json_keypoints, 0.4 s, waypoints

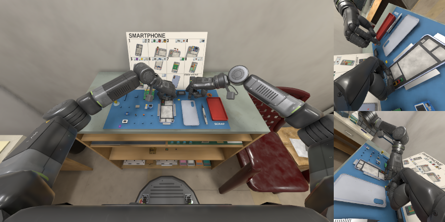R 505 -120 66, 9 33 -94, 24 91 34, 0, tips 21 45 80, 17 48 125, 6 44 75, -10 40 66, -23 39 60. L 542 -2 16, 26 6 -96, -7 100 5, 2, tips 18 -34 106, 19 -57 108, 7 -44 67, -10 -42 59, -22 -40 54. Base. Head 0 50. Camera 90 -1 495, 61 0 -79, 0 -100 0
{"right": {"points": [494.5, -159.1, 178.9, 502.7, -128.7, 62.7, 507.5, -110.5, 69.5], "thumb": [20.6, 44.7, 80.2], "index": [17.1, 48.1, 124.6], "middle": [5.8, 43.8, 74.5], "ring": [-10.2, 40.3, 65.8], "little": [-22.5, 38.8, 60.0]}, "left": {"points": [510.6, -10.0, 131.7, 541.1, 8.5, 16.6, 542.6, -13.2, 15.6], "thumb": [17.9, -33.7, 106.5], "index": [18.7, -57.0, 108.2], "middle": [6.6, -43.8, 66.8], "ring": [-9.8, -41.7, 58.6], "little": [-21.7, -40.2, 53.7]}, "base": [0.0, 0.0, 0.000], "head": [-0.002, 0.874]}

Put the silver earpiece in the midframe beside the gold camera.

{"right": {"points": [494.2, -158.4, 179.1, 502.6, -128.4, 62.8, 507.4, -110.2, 69.6], "thumb": [20.5, 44.7, 80.1], "index": [17.6, 48.3, 125.1], "middle": [5.8, 43.1, 75.0], "ring": [-10.2, 40.4, 65.7], "little": [-22.4, 38.3, 60.1]}, "left": {"points": [510.5, -10.0, 129.7, 541.1, 7.6, 14.6, 542.5, -12.3, 13.6], "thumb": [17.5, -36.9, 104.3], "index": [19.3, -53.4, 106.3], "middle": [6.5, -43.8, 67.2], "ring": [-9.9, -41.8, 58.3], "little": [-21.4, -40.2, 53.6]}, "base": [0.3, -0.4, 0.000], "head": [-0.004, 0.872]}
